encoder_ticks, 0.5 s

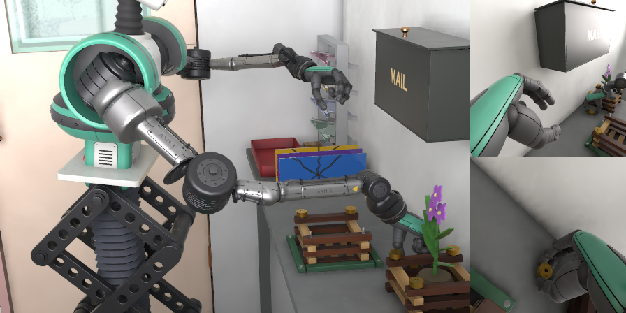R joints 52 25 -43 60 43 -50 2, 664 -196 15, 0 0 -100, 96 30 0, 19, tips 15 30 124, 24 64 125, 6 64 124, -10 41 56, -22 41 52. L joints 39 72 -34 112 115 -30 -5, 519 170 291, 11 -70 -71, -85 30 -43, 32, tips 15 -23 124, 24 -71 125, 6 -70 125, -10 -40 66, -21 -39 59. Torso joints 248. Base. Camera 402 -1432 641, -8 95 -29, 100 8 -4
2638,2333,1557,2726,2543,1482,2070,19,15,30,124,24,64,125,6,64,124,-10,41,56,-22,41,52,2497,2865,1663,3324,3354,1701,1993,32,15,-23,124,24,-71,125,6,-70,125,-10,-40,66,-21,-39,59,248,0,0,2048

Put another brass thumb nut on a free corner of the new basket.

2605,2455,1582,2942,2710,1374,1897,4,16,37,122,23,58,124,6,62,124,-11,43,56,-21,41,52,2497,2865,1663,3323,3354,1701,1992,32,15,-23,124,24,-70,125,6,-70,125,-10,-40,66,-21,-39,59,248,0,0,2048
